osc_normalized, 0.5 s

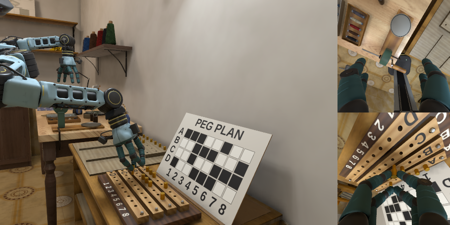R 221 -632 102, 16 -41 -90, 93 36 1, 8, tips 19 -11 131, 19 13 131, -19 6 129, -19 -6 129. L 479 110 340, 0 0 -100, 0 -100 0, 112, tips 19 66 131, 19 -66 131, -19 -66 131, -19 66 131. Base. Camera -326 -1101 383, 83 54 -15, 55 -84 4

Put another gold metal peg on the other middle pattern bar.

[-0.003, 0.002, -0.037, -0.003, 0.009, -0.008, 1.00, 0.000, 0.000, 0.000, 0.000, 0.000, 0.000, 0.000, 0.000, 0.000, 0.000, 0.000, 0.000, 0.000, 0.000, 0.000, 0.000, 0.000, 0.000, -1.00, 0.000, 0.000, 0.000, 0.000, 0.000, 0.000, 0.000, 0.000, 0.000, 0.000, 0.000, 0.000, 0.000, 0.000, 0.000]
